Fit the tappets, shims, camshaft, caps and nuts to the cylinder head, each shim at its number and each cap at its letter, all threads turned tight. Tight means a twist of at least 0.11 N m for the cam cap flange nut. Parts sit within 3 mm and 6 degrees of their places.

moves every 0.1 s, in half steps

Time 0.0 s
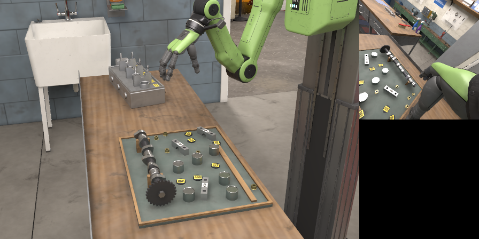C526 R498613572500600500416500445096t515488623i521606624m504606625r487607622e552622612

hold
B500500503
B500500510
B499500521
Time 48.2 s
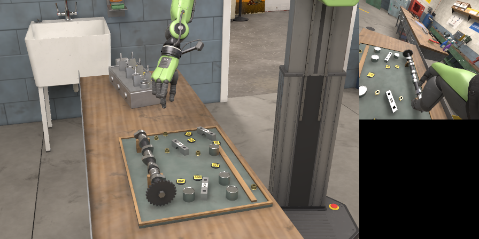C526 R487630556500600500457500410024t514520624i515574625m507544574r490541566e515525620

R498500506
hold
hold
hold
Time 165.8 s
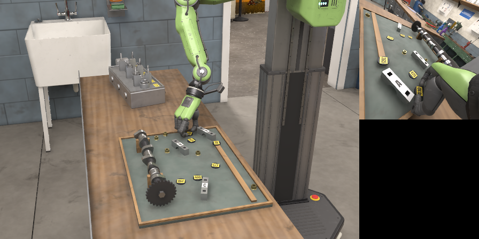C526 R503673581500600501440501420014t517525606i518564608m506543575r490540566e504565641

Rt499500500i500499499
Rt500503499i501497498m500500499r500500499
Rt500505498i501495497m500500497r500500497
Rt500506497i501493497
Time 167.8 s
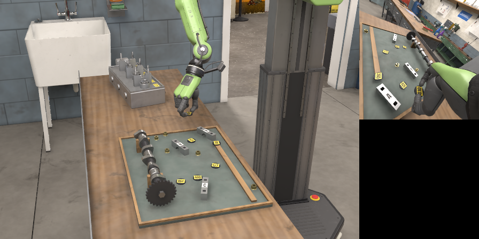C526 R503653580500600501439500420014t517526607i518565608m506544566r490542558e504544639

Re501502520
hold
hold
hold
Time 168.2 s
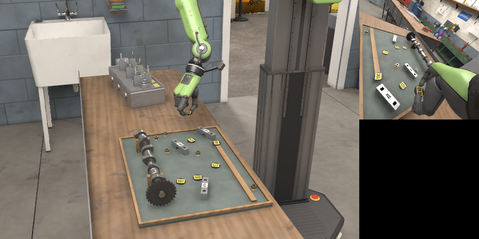C526 R503653580500600500440500420014t517526607i518565608m506544566r490542558e504545642

hold
R502502501e500504500
R502514501e500516500
R501532498e500534503
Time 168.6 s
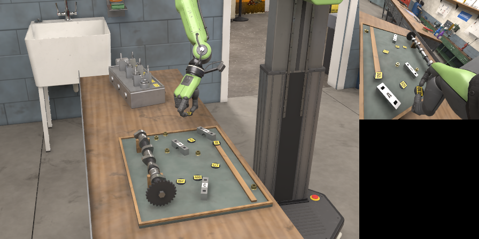C526 R503655581500600500440500420014t517526607i518565608m506544566r490542558e504546642

R500548497e501554511
R500556497e505568522
R501556498e505570525
R501550498e502558513
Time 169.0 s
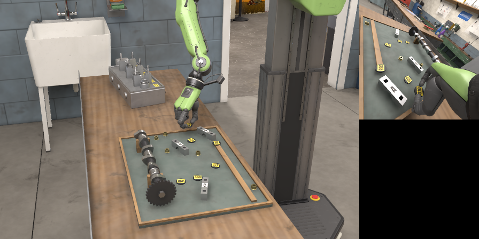C526 R503666581500600499440499420014t517526607i518565608m506544566r490542558e504559645

R500546497e502546501
R501538496e496528483
R500526497e495508469
R501510498
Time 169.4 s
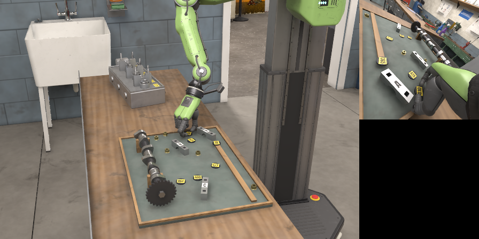C526 R503673580500600500440500420014t517526607i518565608m506544566r490542558e504566642

hold
Rt500502498r500500501
hold
hold
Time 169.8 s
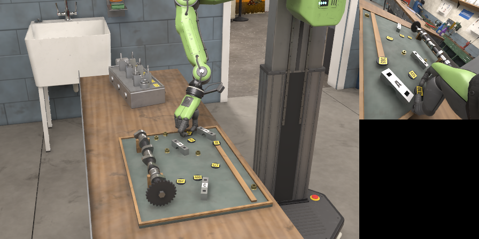C526 R503673581500600500440500420014t517526607i518565608m506544566r490542559e504565641

Rt500501499i500498499
Rt500501500i500499500
Rt500499500i500501500r500500499
Rt500497500i500503500
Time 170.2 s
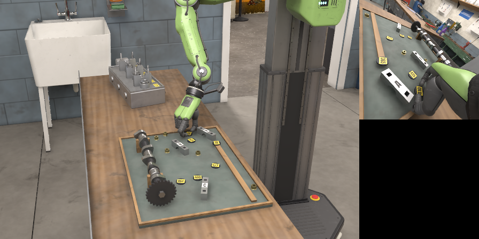C526 R503673580500600500440500420014t517526607i518565608m506544566r490542559e504565641

Rt499495500i499504499
Rt499494501i499508500m500500503r500499503
Rt499496500i499506500m500499505r500499505
Rm500500506r500499505
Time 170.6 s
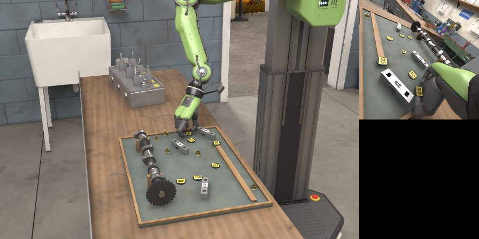C526 R503673580500600500440500420023t516520607i517573608m506544570r490541562e504565641

Rt500499499m500500505r500499504
Rr500499503
hold
hold
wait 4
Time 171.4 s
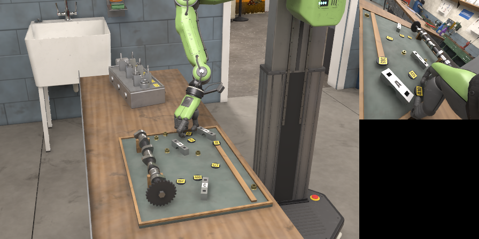C526 R503673581500600500440500420024t516520606i516573608m506544574r490540566e504565641

R501496498t500500501e500498503
R501484498e500488503
R500468500500500500500e500470503
R502456501e500454497
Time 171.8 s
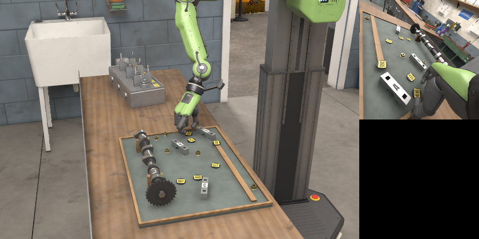C526 R503668580500600500440500420024t516520607i516573608m506544574r490540566e504562641

R502454501e500454497
R502462501e500466506
R499480502e500482506
Re500496503
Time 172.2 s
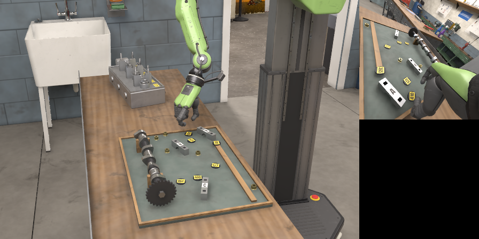C526 R503662581500600500440500420024t516520607i516573608m506544574r490540566e504554642

hold
hold
R501498498
hold
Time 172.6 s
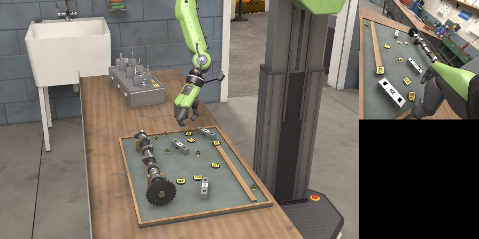C526 R503662580500600500440500420024t516520607i516573608m506544574r490540566e504554641

B505500502
B517500506
B532500511
B545501515
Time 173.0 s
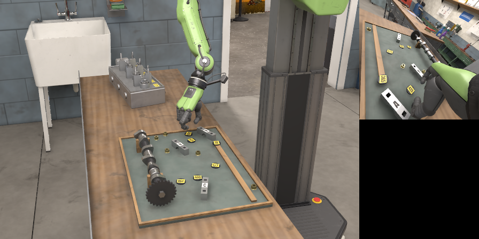C526 R506662570500600500441500419024t516520607i516573608m506544574r490540566e505554633

B555501518
B560501519
B560501519
B556501519
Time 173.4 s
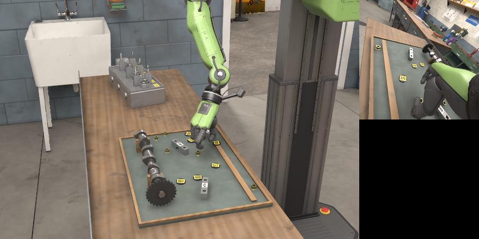C526 R517662537500600500446500416024t516520607i516573608m506544574r490540566e512554602

B548501516
B536500512
B522500507
B507500501
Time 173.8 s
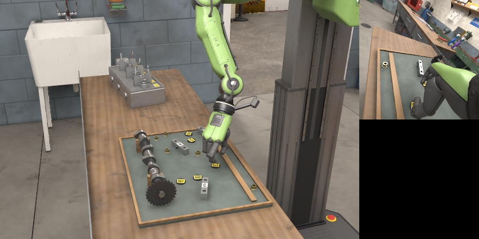C526 R524662521500600501449500414024t516520607i516573608m506544574r490540566e518554582

B500500490
B498500475
B500500460
R500502497 B500500448
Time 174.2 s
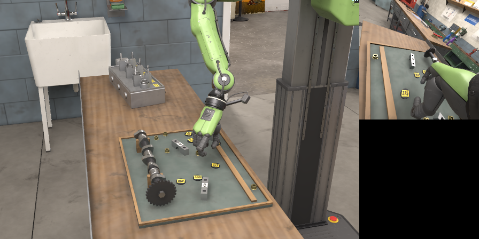C526 R516662531500600500442500419024t516520607i516573608m506544574r490540566e515554590

B500500439
B500500431
R499498504 B500500425
B500500423
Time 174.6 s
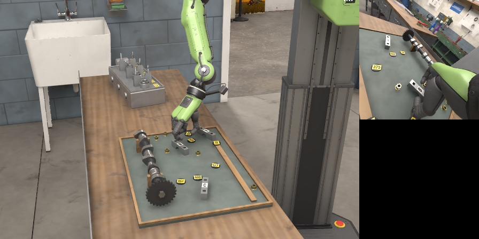C526 R499662559500600500426500433024t516520607i516573608m506544574r490540566e511554614

R500500500 B500500425
B500500430
B500500436
B500500446
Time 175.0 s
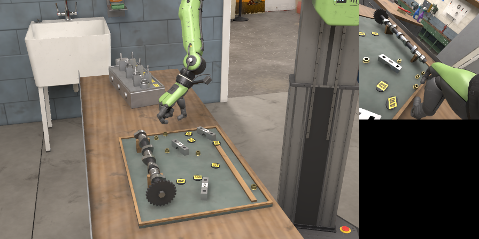C526 R489662587500600500414500449024t516520607i516573608m506544574r490540566e512554641

B500500458
R503498497 B500500472
B500500486
R501498496
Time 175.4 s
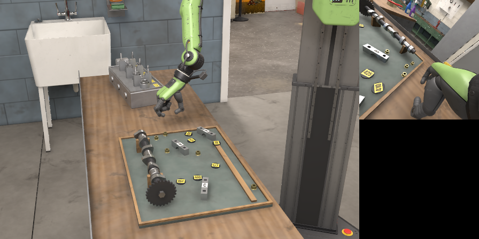C526 R487662598500600500411500455024t516520607i516573608m506544574r490540566e514554652

hold
hold
hold
hold
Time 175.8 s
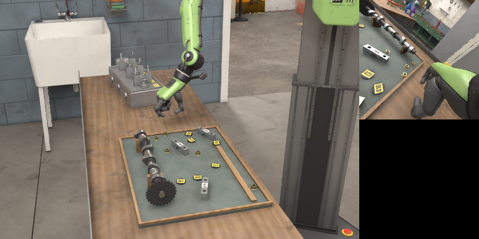C526 R487662598500600500411500455024t516520607i516573608m506544574r490540566e514554652

R500496500e500496500
R500490500e500492500
R500488500e500490500
Re500496500
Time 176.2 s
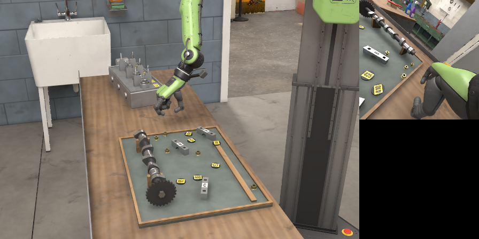C526 R487660598500600500411500455024t516520607i516573608m506544574r490540566e514553652

hold
hold
R501500498
R502496494
R511486481500500503500
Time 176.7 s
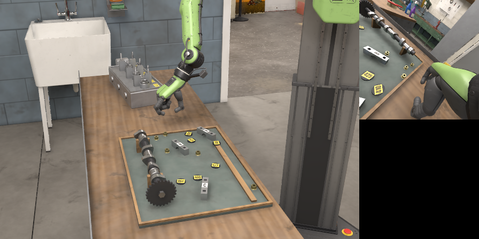C526 R487660597500600500411500455024t516520607i516573608m506544574r490540566e514552652

R525472461499498504500
R543458444500496506500
R555450439499496507500
R562448443499496507500
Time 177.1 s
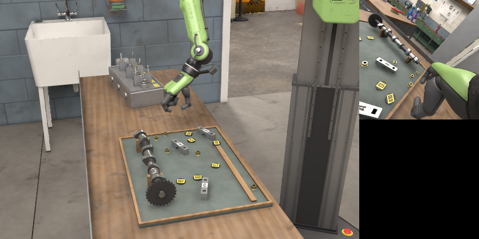C526 R494652587496600499412496453024t516520607i516573608m506544574r490540566e510546643

R558456457498498506500
R543470474
R523484488499498502500
R508494497
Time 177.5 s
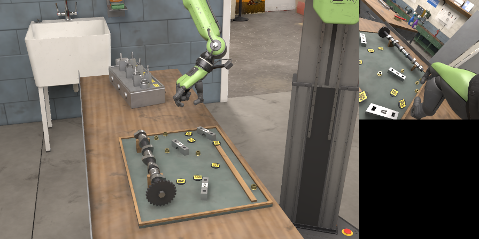C526 R503645581492600498413492452024t516520607i516573608m506544574r490540566e507541634

hold
hold
hold
R498504499
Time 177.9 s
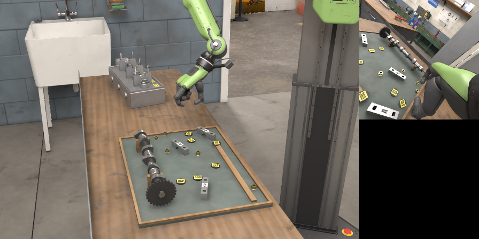C526 R504645581493600498413493451024t516520607i516573608m506544574r490540566e507542635

R500516500e498508487
R500534500e498530493
R503550500e497538482
R500556500e494530455
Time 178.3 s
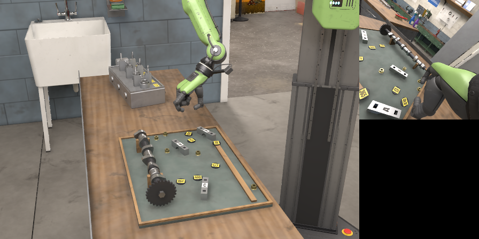C526 R504651581493600498413493451024t516520607i516573608m506544574r490540566e507546632

R501558498e493528447
R501554498e497536473
R503550500e500544497
R502542501e504558535
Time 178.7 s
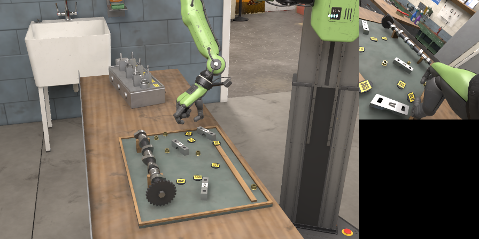C526 R503663580494600499413494452024t516520607i516573608m506544574r490540566e506554626

R502528501e507558556
R502510501e504532538
Re502506513
hold
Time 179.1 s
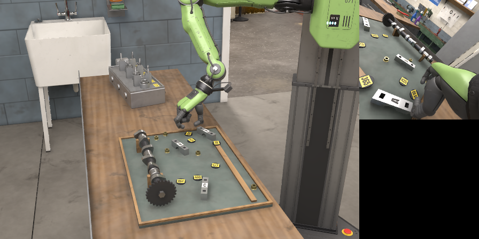C526 R504666581493600498413493451024t516520607i516573608m506544574r490540566e507561633

hold
hold
R499514502501492493500
R499526502503484487500
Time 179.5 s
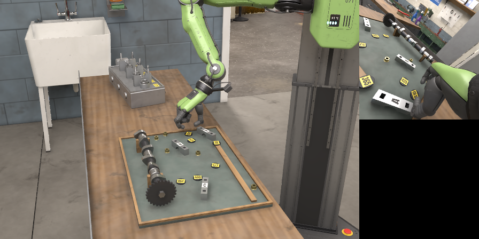C526 R504667580495600498414495449024t516520607i516573608m506544574r490540566e507562634

R499526502503478490500
R499524502502474494500
R496528505503472497500
R491530508500476500500t501494504
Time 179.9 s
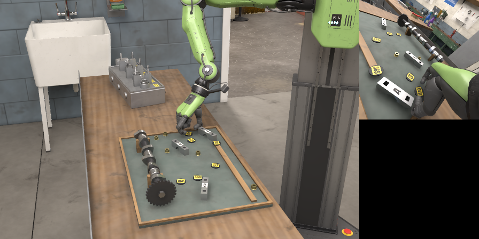C526 R504672581501600501424502435023t516521606i516573608m506544574r490540566e509566641

R493514499496488502500t500499500
hold
Rt501506499i501495500
hold
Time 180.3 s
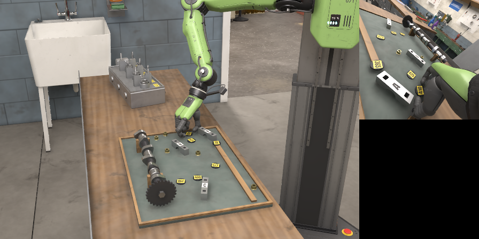C526 R504673581501600500428500431023t516521606i516573608m506544574r490540566e511571647

Ri501495500
Rt500503500i500495500
Ri500495500
Rt499502500i500495500
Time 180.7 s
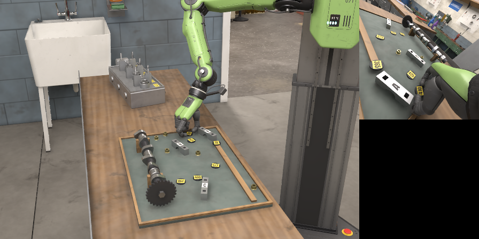C526 R503674581501600500428500431015t518525606i517566608m506544574r490540566e512571647

Rt500503500i501495500
Rt500500499i500499499
Rt500503499i501497498m500500498r500501499
Rt500506498i501495497m500500497r500500497
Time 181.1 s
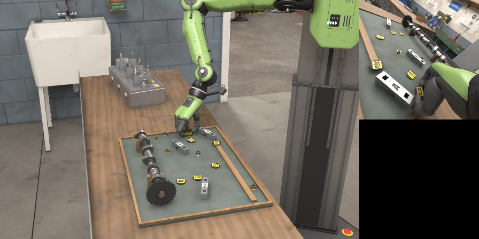C526 R503673581500600500428500431014t517525607i518564608m506544574r490540566e512571648

Rt500505499m500500497
Rt500504498i501494497m500500497r500500497
Rt500504498i501493497m500500497r500500497
Rm500500497
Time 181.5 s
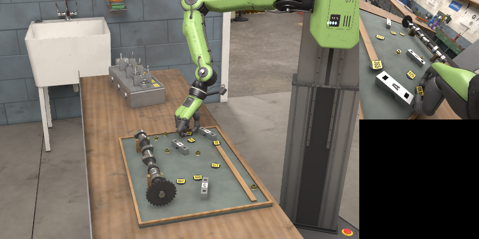C526 R503673581500600499428500431013t518527607i518565608m506544569r490540561e512571648

Rm500500497r500500497
R500498500e500496500
R500488500m500500497r500501497e500488500
R500474500t500503498i501494498m500500497e502474501
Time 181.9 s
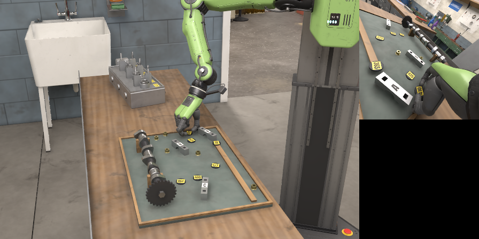C526 R503672581500600500428500431013t518527607i518565608m506544566r490541558e512570647

R502458501t500501498i501496498e497456495
R502446501i500497499r500501500e493442486
R502442501m500500501r500501501e491438479
R500444503m500500502e493442486
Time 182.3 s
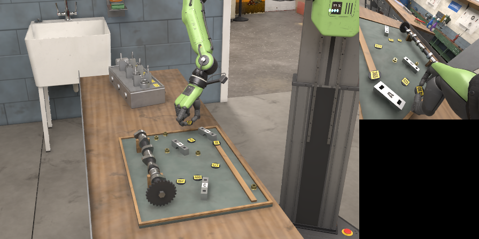C526 R503661580500600501427500431014t518526606i517565608m506544565r490542558e511559645

R500450503r500500501e500452497
R499452504e500456500
R499450504e500454500
R502448504e498452496
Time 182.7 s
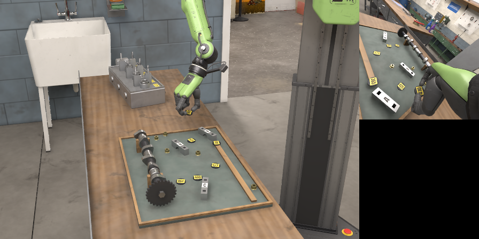C526 R503651580500600501427500431014t518526606i517565608m506544566r490542558e510549645

R500448503e498452496
R500450503e500454500
R499454504e502460507
R500464503e512476523
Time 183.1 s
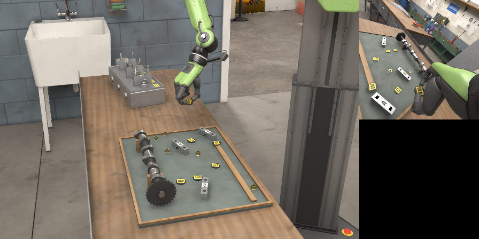C526 R503643580500600501427500431014t518526606i517565608m506544566r490542558e511539645

R500478503e509488521
hold
hold
hold
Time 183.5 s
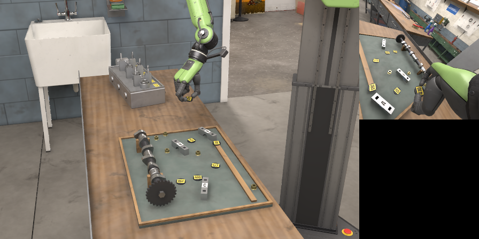C526 R503640581500600499428500431014t518526606i517565608m506544566r490542558e512538648

hold
hold
R502502501t499500500i501496498m500500501r500500501
R502510501e500510500
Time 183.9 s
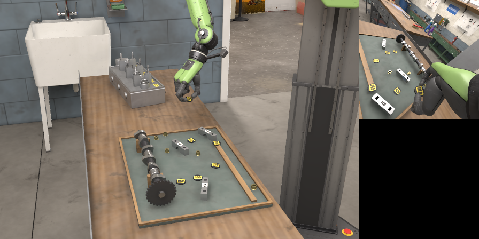C526 R503640581500600499428500431014t518526606i517565608m506544566r490542559e512538648

R500524500e497522495
R500540497e500540500
R500552497e507558514
R501556498e513568522
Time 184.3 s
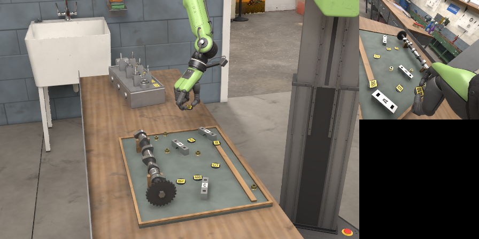C526 R503649581500600499428499431014t517525607i518564608m506544567r490542559e513546649

R501554498e510562516
R501550498e505554507
R501548496e502548504
R501548496e502548501
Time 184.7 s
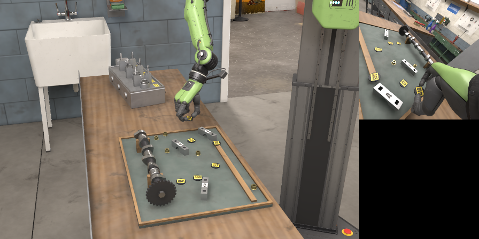C526 R503660581500600498428499431014t517525607i518564608m506544567r490542559e514559652

R501548496e498544499
R500546497e497542497
R500546497e497540495
R500542497e494534489
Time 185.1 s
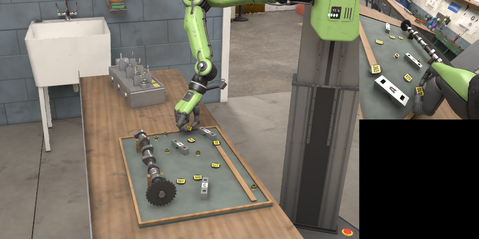C526 R503670581500600498428499431014t517525607i518564608m506544567r490542559e514568651

R503534497e485516474
R501520498503500500500e489506480
Re497502492
hold
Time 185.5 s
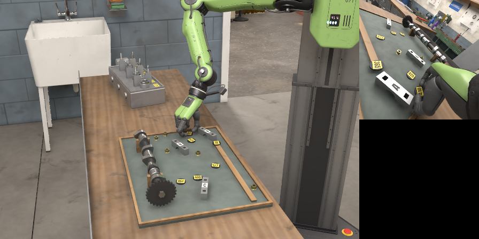C526 R503673581500600500428500431014t517525607i518564608m506544567r490542559e512571648

Rt500502498i500498499
R500500500
hold
Rt500501500i500498500
